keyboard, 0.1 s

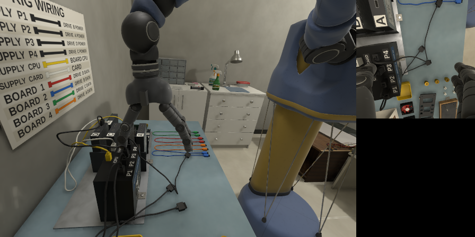R -45 240 369, 13 99 -1, 99 -13 -8, 152, tips 0 -94 176, 15 91 178, -15 90 178. Base. Camera 1231, 3 41 91, 100 -7 0

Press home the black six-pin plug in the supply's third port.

> d1 f1 s1 x6
